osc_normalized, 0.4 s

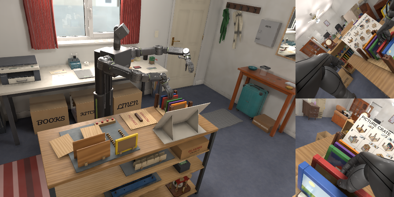R 600 122 143, 12 18 -98, 91 -41 4, 11, tips 12 27 105, 18 51 105, 3 50 106, -10 48 102, -22 47 91. L 623 425 316, 15 -15 -98, -69 69 -21, 81, tips 13 10 103, 18 -89 104, 3 -90 105, -11 -90 102, -24 -88 86. Base. Camera 1238 -1546 1079, -41 77 -48, 86 51 9

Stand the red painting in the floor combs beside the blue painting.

[0.001, -0.036, 0.139, 0.000, 0.000, 0.000, 0.57, 0.002, -0.037, 0.005, 0.001, 0.030, 0.003, 0.000, 0.030, 0.000, 0.000, 0.030, 0.000, -0.005, 0.029, 0.000, 0.000, 0.000, 0.000, 0.000, 0.000, 0.000, -1.00, 0.000, 0.000, 0.000, 0.000, 0.000, 0.000, 0.000, 0.000, 0.000, 0.000, 0.000, 0.000, 0.000, 0.000, 0.000, 0.000, 0.000, 0.000]
